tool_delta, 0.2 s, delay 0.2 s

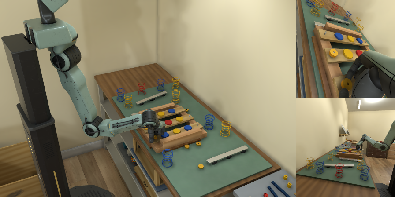R 31 1052 1268, 0 100 0, 39 0 92, 13, tips 23 34 129, 23 77 131, 8 54 76, -13 51 68. Camera 1112, 0 52 85, 100 1 0

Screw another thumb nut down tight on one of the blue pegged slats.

R493490499500500493505t500497500i499504500m500500500r500500500
